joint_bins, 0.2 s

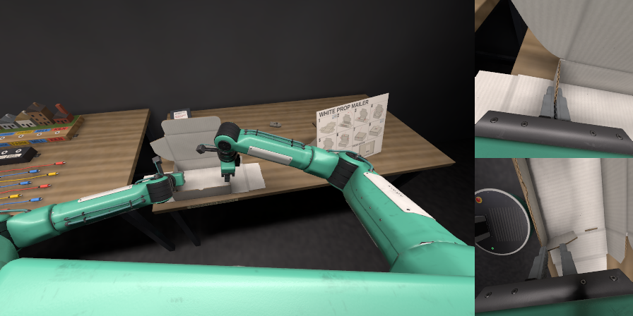R joints 64 12 -77 97 66 -97 -17, 506 59 109, -1 6 -100, 99 13 -1, 22. L joints 35 58 -70 121 2 -71 86, 553 300 42, 74 15 -65, 19 -98 0, 2. Torso joints 675. Base. Camera 131 6 662, 65 2 -76, 3 -100 0

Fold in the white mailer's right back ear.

120 146 144 127 133 144 130 1 128 128 128 128 128 129 128 0 128 128 128 128
